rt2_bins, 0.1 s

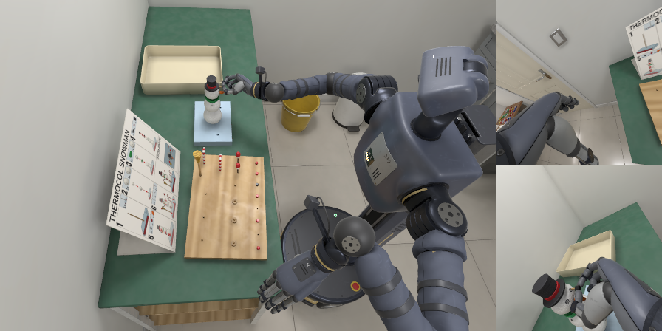R 554 -462 200, 94 5 -34, 2 -99 -10, 1, tips 18 35 106, 19 57 108, 7 44 65, -10 42 57, -22 41 52. L 462 315 349, 0 0 -100, -92 -38 0, 96, tips 15 12 123, 21 -106 124, 4 -106 125, -13 -107 122, -28 -104 102. Base. Camera 619 468 1090, -12 -53 -84, -99 11 7

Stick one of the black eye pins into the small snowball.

0 129 128 128 128 128 128 255 128 128 128 128 128 128 128 128 128 128 128 128 128 128 128 128 128 128 128 128 128 0 128 128 128 128 128 128 128 128 128 128 128 128 128 128 128 128 128 128
